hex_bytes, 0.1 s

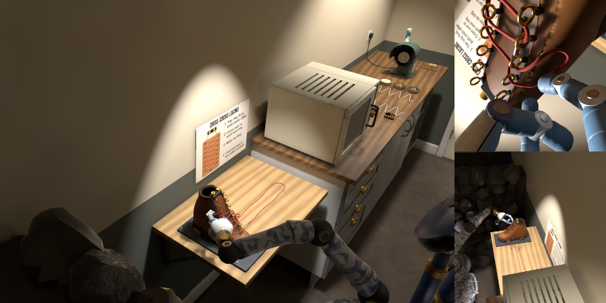R 6 1069 1176, -19 24 95, -95 21 -24, 26, tips 0 29 102, 15 9 147, -15 9 147. Base. Camera 2038, 3 54 84, 100 -5 0

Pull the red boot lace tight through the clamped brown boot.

80680281E800800800D0B800800800800800800800800800800800800
